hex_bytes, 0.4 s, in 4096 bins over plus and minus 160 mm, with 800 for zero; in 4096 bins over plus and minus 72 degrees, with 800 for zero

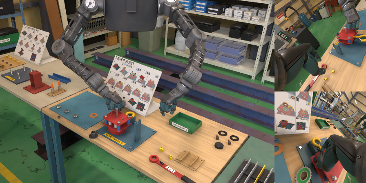R -110 860 1391, 0 100 0, 99 0 -12, 6, tips 17 32 106, 18 63 108, 7 43 73, -10 40 66. L 168 732 1177, 0 100 1, 93 0 37, 17, tips 15 -25 125, 15 -70 125, 6 -43 74, -10 -40 66. Base. Camera 947, 1 46 89, 100 -2 0

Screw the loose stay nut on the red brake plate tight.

7F27ED7ED7F87FDC9AFFF80383F7E98047D27EB8008017C68008017D0800800800800800800D38800800800800800800800800800800800800800800800
